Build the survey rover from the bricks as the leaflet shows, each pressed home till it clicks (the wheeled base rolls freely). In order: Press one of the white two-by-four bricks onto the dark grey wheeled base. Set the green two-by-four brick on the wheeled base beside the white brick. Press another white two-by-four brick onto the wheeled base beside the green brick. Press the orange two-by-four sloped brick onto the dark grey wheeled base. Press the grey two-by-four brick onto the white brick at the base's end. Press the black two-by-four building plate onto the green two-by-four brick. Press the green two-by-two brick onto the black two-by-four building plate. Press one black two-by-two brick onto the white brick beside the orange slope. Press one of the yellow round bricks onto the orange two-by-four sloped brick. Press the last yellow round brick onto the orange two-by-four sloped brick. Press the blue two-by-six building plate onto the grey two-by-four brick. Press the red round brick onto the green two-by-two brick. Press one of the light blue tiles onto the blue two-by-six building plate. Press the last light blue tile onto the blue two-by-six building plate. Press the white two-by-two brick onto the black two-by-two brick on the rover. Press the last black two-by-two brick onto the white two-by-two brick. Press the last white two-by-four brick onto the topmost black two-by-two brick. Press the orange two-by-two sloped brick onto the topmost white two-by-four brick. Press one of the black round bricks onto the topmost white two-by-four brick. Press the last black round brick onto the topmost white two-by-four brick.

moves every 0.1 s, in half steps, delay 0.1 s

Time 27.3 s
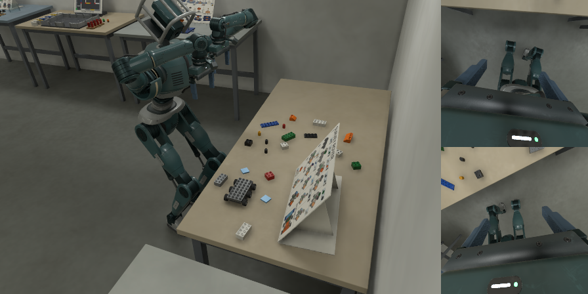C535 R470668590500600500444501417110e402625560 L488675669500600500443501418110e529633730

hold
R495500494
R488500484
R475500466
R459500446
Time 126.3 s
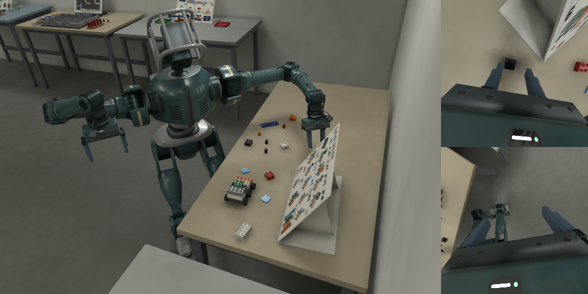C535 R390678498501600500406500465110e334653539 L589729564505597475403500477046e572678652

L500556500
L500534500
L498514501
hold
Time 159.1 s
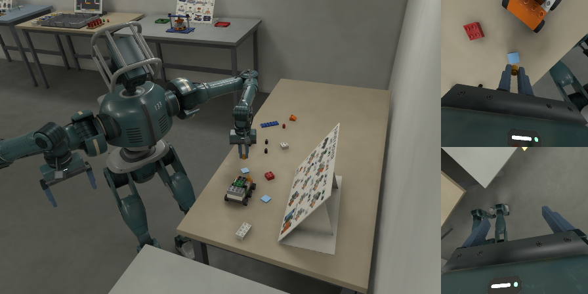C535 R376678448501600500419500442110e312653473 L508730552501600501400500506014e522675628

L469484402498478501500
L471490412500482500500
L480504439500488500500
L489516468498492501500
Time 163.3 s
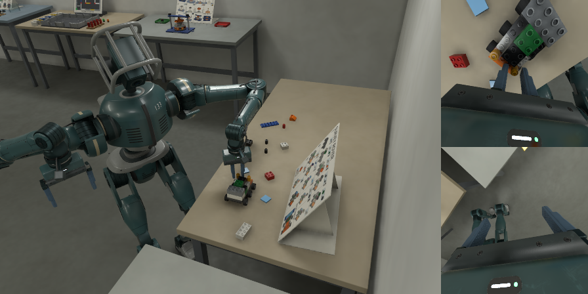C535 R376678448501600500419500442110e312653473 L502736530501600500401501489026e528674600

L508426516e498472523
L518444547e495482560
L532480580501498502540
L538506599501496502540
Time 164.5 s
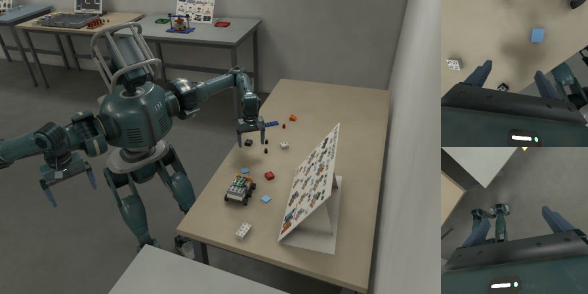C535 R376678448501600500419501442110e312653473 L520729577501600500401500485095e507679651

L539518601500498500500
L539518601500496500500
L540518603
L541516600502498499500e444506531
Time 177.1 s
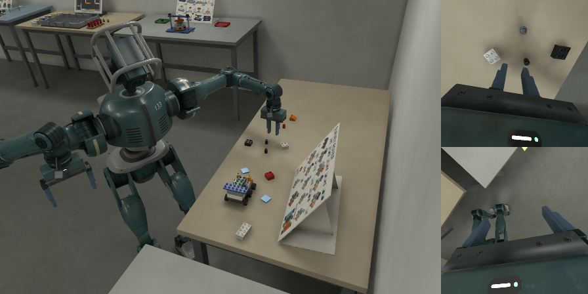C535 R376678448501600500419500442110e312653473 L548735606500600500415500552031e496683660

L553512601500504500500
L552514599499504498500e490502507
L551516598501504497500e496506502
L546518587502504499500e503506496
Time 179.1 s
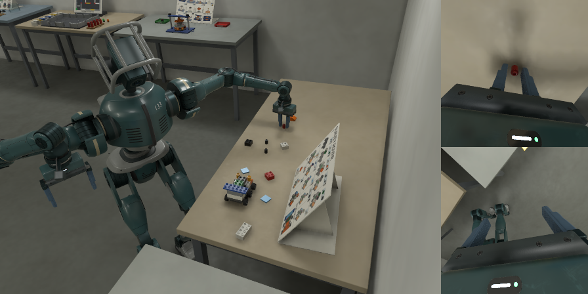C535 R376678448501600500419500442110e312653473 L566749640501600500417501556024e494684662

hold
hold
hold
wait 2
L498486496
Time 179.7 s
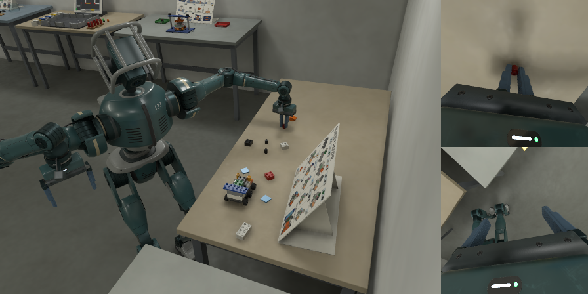C535 R376678448501600500419500442110e312653473 L566749640501600500417501556014e494684662

L494472487
L478468459500498500500
L464470429
L456474408498496501500e498504501
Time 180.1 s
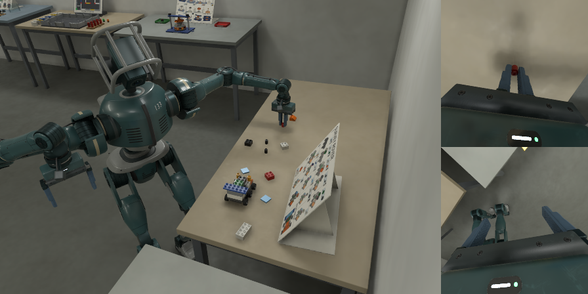C535 R376678448501600500419500442110e312653473 L563744635501600500417501556014e493684662

L451480402499496503500e508506494
L450484400499496503500
L449486398498496501500
L449484398498496501500
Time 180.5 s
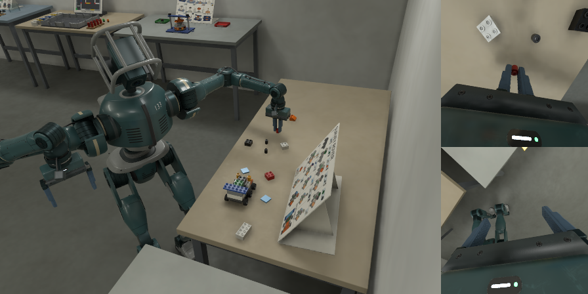C535 R376678448501600500419500442110e312653473 L553739614501600501415500553014e494684662

L449484398500496500500
L449484398501496502500e540496468
L450486400499496503500
L450484400498496501500
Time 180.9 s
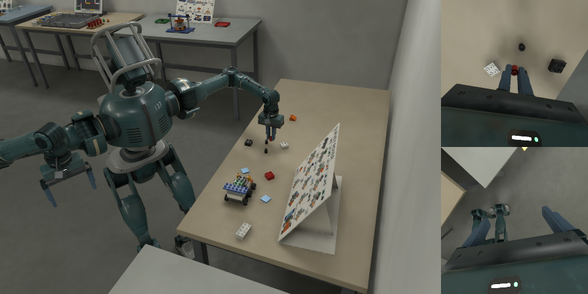C535 R376678448501600500419500442110e312653473 L542736593501600501414500551014e501682657

L448486401498496501500
L449484398498496501500
L450484400500496500500
L450484400500496500500
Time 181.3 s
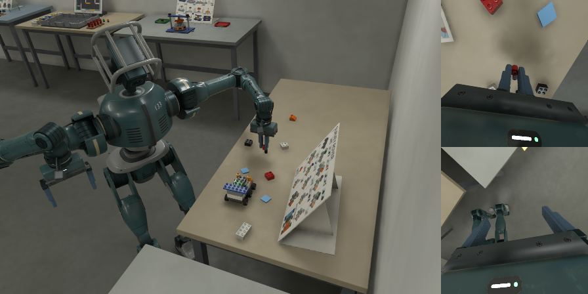C535 R376678448501600500419500442110e312653473 L532733571501600501412500548014e511679646

L450484400498496501500
L450484400498496501500
L450484400501496502500e538470398
L450484400500496500500
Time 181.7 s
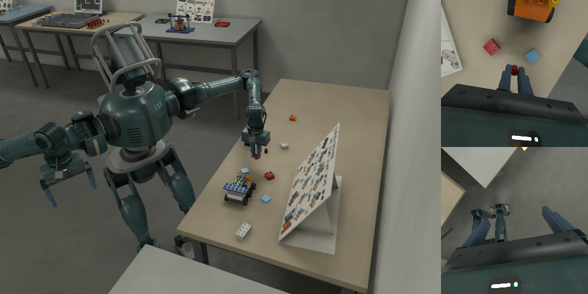C535 R376678448501600500419500442110e312653473 L521730550501600501411500546014e522674628

L452484399500496500500
L450486400498496501500
L450486400498496501500
L453488405500496500500
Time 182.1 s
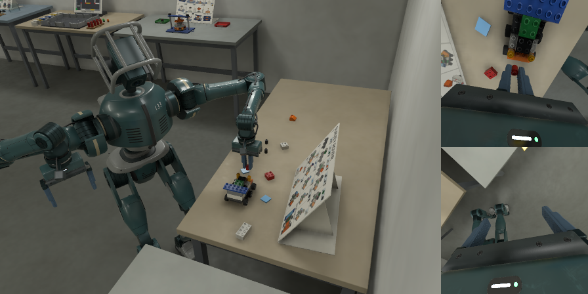C535 R376678448501600500419500442110e312653473 L510726529500600501410500543014e527668604

L456492412500496500500e490482405
L471504439
L484514466
L494514487
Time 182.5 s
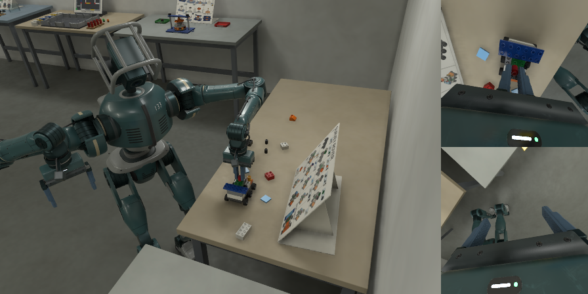C535 R376678448501600500419500442110e312653473 L503726513500600502409500541014e525665584

hold
hold
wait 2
L501502502
L501504502
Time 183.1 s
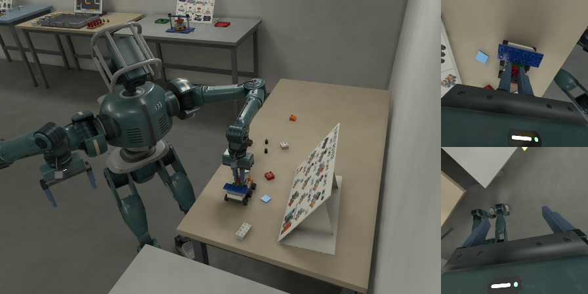C535 R376678448501600500419500442110e312653473 L502727512500600501409500541014e525666583

L501506502
L500506500
L500506500
hold
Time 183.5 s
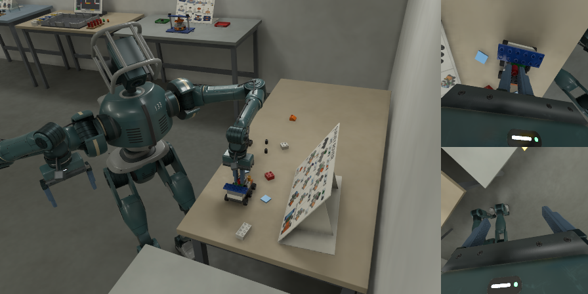C535 R376678448501600500419500442110e312653473 L502728512500600501409500541014e525667583

L500504500
L500506500
hold
hold
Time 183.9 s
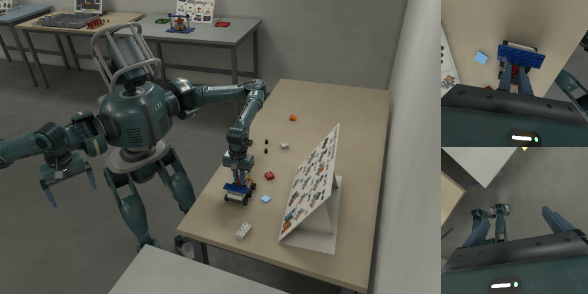C535 R376678448501600500419500442110e312653473 L502729512500600501409500541014e525667583

hold
L500506500
L500512500
L501516502
L501516502
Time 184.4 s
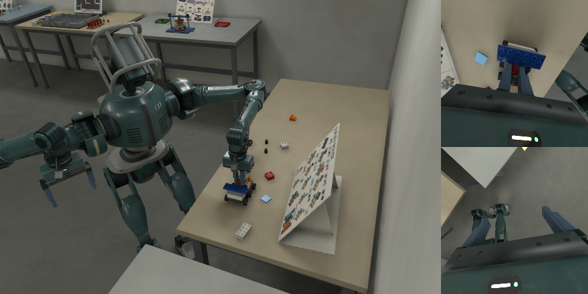C535 R376678448501600500419500442110e312653473 L502730512500600501409500541014e525667583

L501518502502500499500
L501516502
L502512504
L502508504
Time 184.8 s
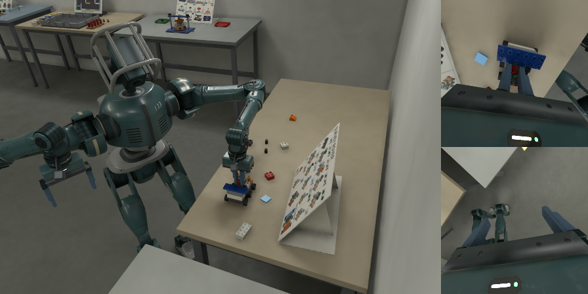C535 R376678448501600500419500442110e312653473 L502730512501600501409501541014e525667582

L501504502
hold
L501502502
hold
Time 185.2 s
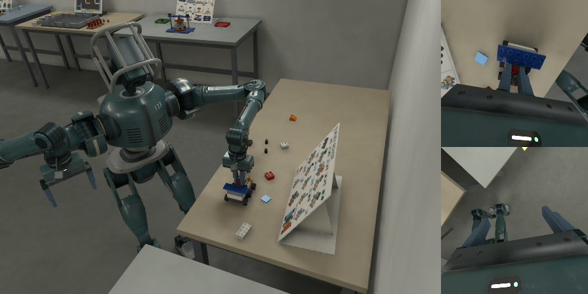C535 R376678448501600500419500442110e312653473 L502730512501600501409501541014e525668583

hold
hold
L500502500500500500512
hold
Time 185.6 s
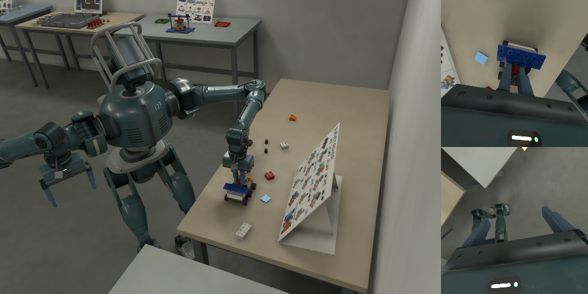C535 R376678448501600500419500442110e312653473 L502730512501600501409500541014e525667583

hold
hold
hold
L500488500
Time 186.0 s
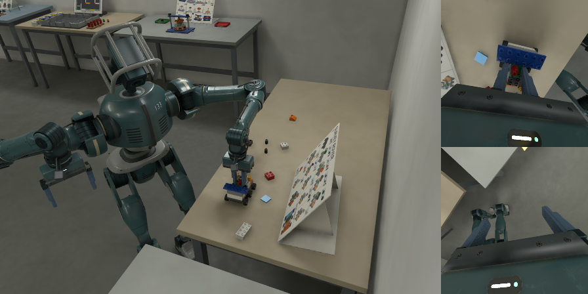C535 R376678448501600500419500442110e312653473 L502730512501600501409500541026e525668583

L500474500
L504448498
L511430499500504500500
L539450497498516501500
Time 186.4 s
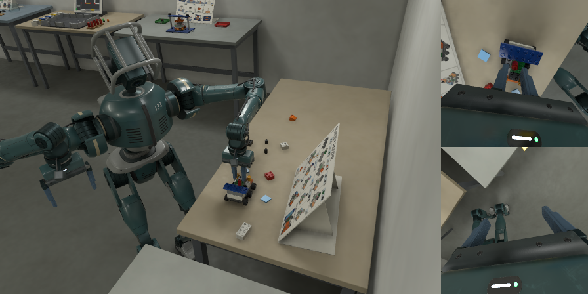C535 R376678448501600500419500442110e312653473 L502725512501600501409500541026e525666583

L569488496498528501520e502498514
L587518496501534502500e503508512
L589528495500536500500
L582538496500534500500
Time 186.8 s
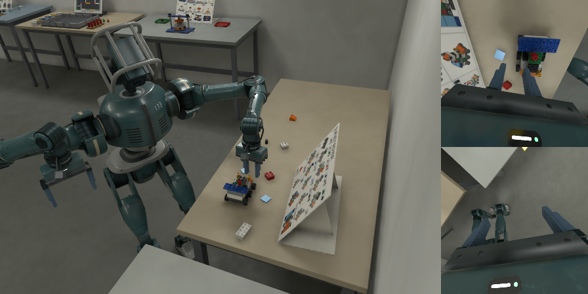C535 R376678448501600500419500442110e312653473 L517720511500600501419499559041e526664586

L573546496499530498500
L551556496499522498500
L526566499
L508570498499504498500
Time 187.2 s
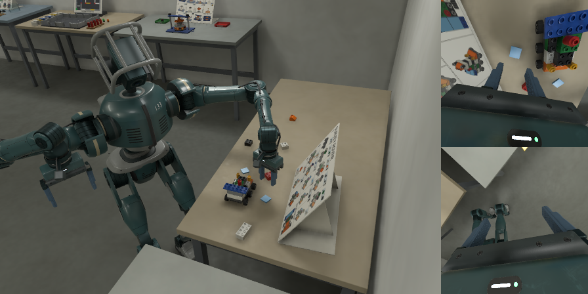C535 R376678448501600500419500442110e312653473 L530731511500600500432500573046e526670586

L502570499e500520496
L500556500
L500538500
L500520500
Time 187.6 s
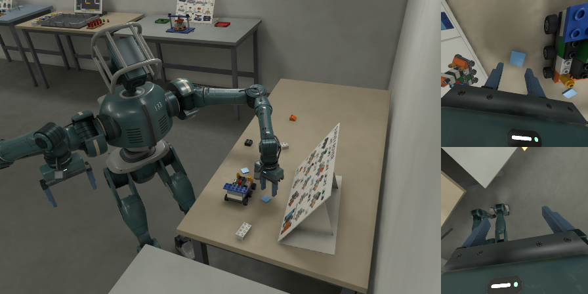C535 R376678448501600500419500442110e312653473 L531744511500600500432500574046e526674584

L500508500
hold
hold
L496508502
L494518501501500502500
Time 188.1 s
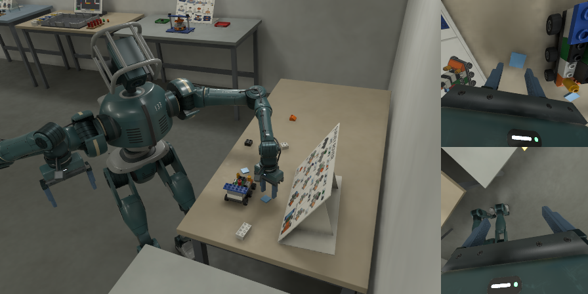C535 R376678448501600500419500442110e312653473 L531746511500600500432500573046e526676584

L495524503
L496524502
L498516501
L499510498
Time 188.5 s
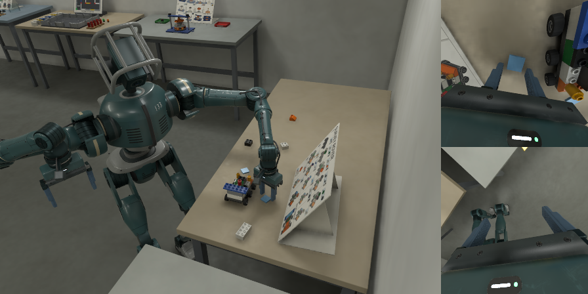C535 R376678448501600500419500442110e312653473 L530750511500600500432500573046e526677584

hold
L500502500
L500500500500500500460
L500500500500500500460
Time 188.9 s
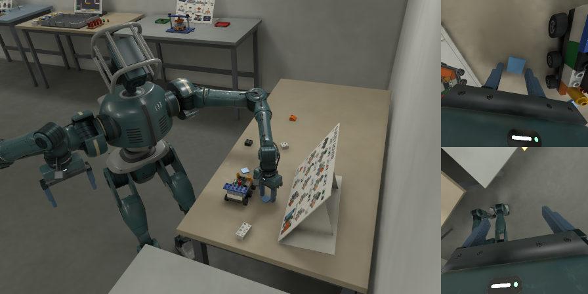C535 R376678448501600500419500442110e312653473 L530751511500600500432500573046e526678583

L500500500500500500460
L500500500500500500463
hold
hold
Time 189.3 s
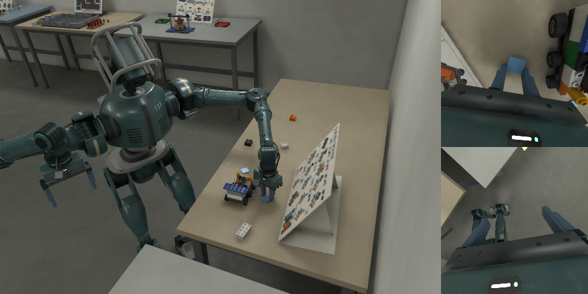C535 R376678448501600500419500442110e312653473 L530751511500600500432500573031e526678583

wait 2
L500488500
L500470500
L500442500
L500420500
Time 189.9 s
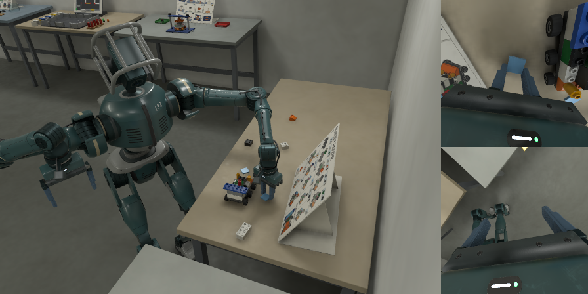C535 R376678448501600500419500442110e312653473 L530747511500600500432499573031e526677584

L495410498500508500500e499458503
L488416497502518499500e497462499
L480440494502526499500e497476499
L473466495501532502500e498490496
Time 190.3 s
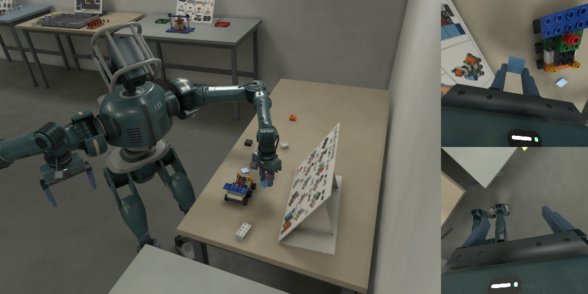C535 R376678448501600500419500442110e312653473 L528731510500600500437500577031e526670585

L472484493500536500500e498492496
L472492493500536500500
L472492493500536500500
L472492493500536500500
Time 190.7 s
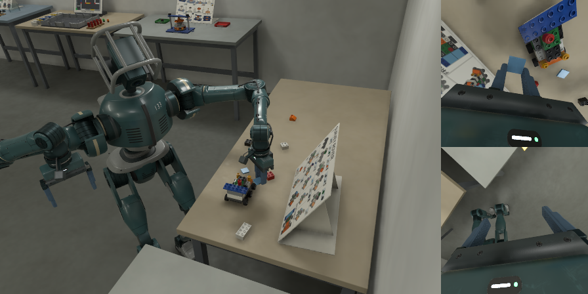C535 R376678448501600500419500442110e312653473 L522726509500600500461500592031e526668584

L472492493500536500500
L472494493500538500500
L472494493501536502500
L472492493501536502500
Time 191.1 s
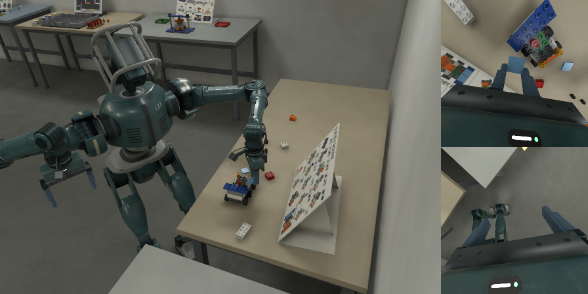C535 R376678448501600500419500442110e312653473 L516724508500600500487500599031e525668582

L472492493500536500500
L472492493500536500500e497488493
L473494495500536500500
L472494493500536500500
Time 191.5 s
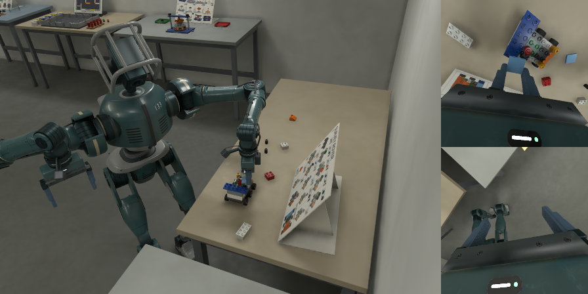C535 R376678448501600500419500442110e312653473 L511722506500600501514499599031e525667580

L475500494500534500500
L477504493500532500500
L483512497500522500500
L490516498500512500500
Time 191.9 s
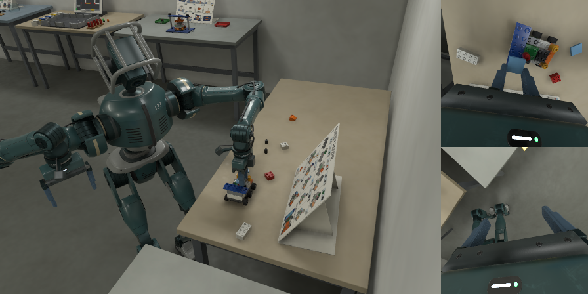C535 R376678448501600500419500442110e312653473 L506722505500600501535499594031e524666578

L496512500501506502500
hold
hold
hold
L499512498
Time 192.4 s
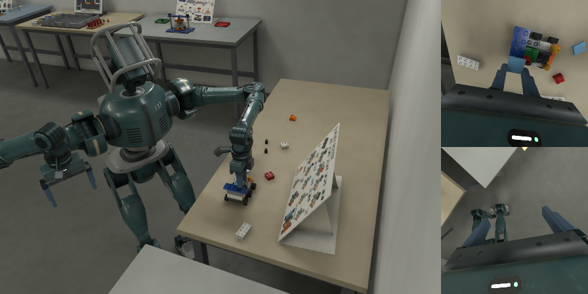C535 R376678448501600500419500442110e312653473 L504724505499600501541499591031e524668577

L499526498
L500530500
L501522502
L499514503
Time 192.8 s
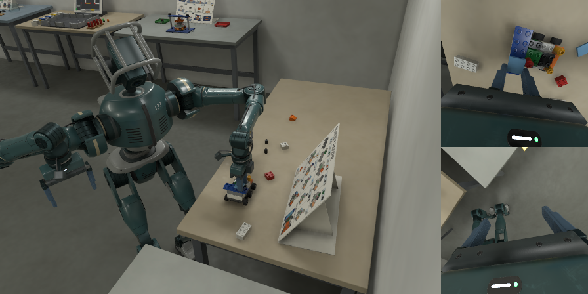C535 R376678448501600500419500442110e312653473 L504729505499600501541499591031e524669577

L501508502
L500504500
L500504500
L500504500
